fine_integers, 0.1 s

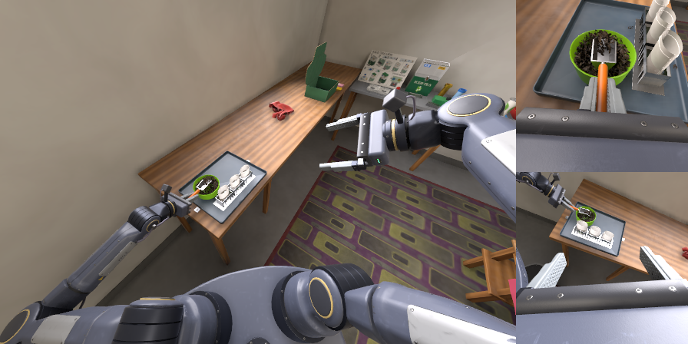R 347 -229 434, 53 61 -59, 84 -42 33, 110. L 508 210 66, 67 -51 -53, -61 -79 0, 13. Base. Camera 48 12 719, 64 -13 -76, -17 -98 2
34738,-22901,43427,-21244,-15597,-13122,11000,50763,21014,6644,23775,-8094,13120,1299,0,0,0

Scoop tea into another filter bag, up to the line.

34747,-22906,43423,-21247,-15579,-13125,11000,49666,21818,8681,22948,-7821,14175,14,4,-18,0
